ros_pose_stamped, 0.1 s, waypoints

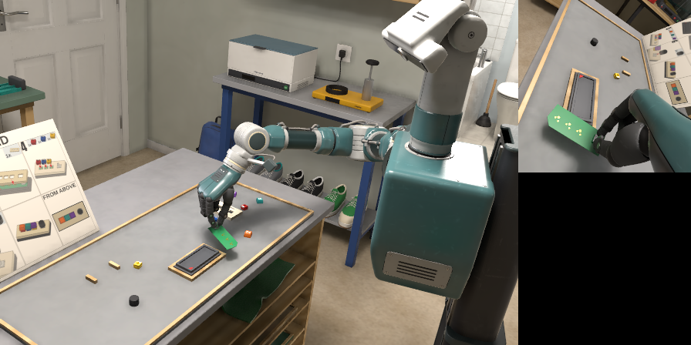R 490 -179 75, -2 -2 -100, 57 82 -3, 0, tips 15 39 124, 16 55 126, 6 44 67, -9 41 59, -21 40 54. Base. Camera 90 878 762, 25 -87 -43, -95 -31 8
pose: {position: {x: 0.4900, y: -0.1791, z: 0.0748}, orientation: {x: -0.299, y: -0.954, z: 0.013, w: 0.007}}
gripper: {position: 0.0000}
thumb: {thumb_x: 0.0153, thumb_y: 0.0385, thumb_z: 0.1241}
index: {index_x: 0.0161, index_y: 0.0552, index_z: 0.1256}
middle: {middle_x: 0.0064, middle_y: 0.0441, middle_z: 0.0669}
ring: {ring_x: -0.0095, ring_y: 0.0410, ring_z: 0.0594}
little: {little_x: -0.0211, little_y: 0.0401, little_z: 0.0542}
base: {forward: 0.0000, left: 0.0000, turn_left: 0.000}

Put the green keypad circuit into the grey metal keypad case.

pose: {position: {x: 0.4891, y: -0.1619, z: 0.0744}, orientation: {x: -0.472, y: -0.881, z: 0.027, w: 0.016}}
thumb: {thumb_x: 0.0160, thumb_y: 0.0449, thumb_z: 0.1222}
index: {index_x: 0.0169, index_y: 0.0502, index_z: 0.1241}
middle: {middle_x: 0.0063, middle_y: 0.0439, middle_z: 0.0676}
ring: {ring_x: -0.0096, ring_y: 0.0411, ring_z: 0.0590}
little: {little_x: -0.0208, little_y: 0.0402, little_z: 0.0544}
base: {forward: -0.0002, left: -0.0002, turn_left: 0.000}
